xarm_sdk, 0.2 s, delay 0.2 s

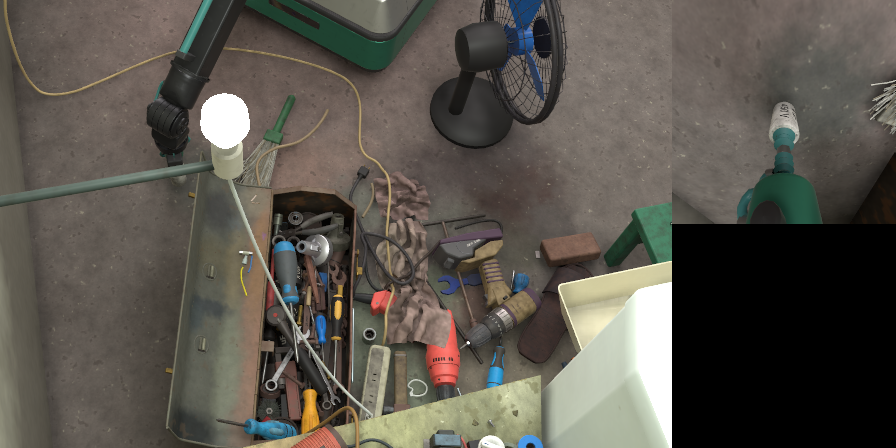R 744 -8 60, 0 0 -100, -67 74 0, 0. Camera 1476 691 1757, -42 -18 -89, -52 85 7
arm.set_servo_cartesian([743.6, -7.6, 60.0, 179.7, 0.0, -137.7])
arm.set_gripper_position(0)

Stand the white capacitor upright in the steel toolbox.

arm.set_servo_cartesian([743.1, -7.6, 62.4, 179.7, 0.0, -137.8])
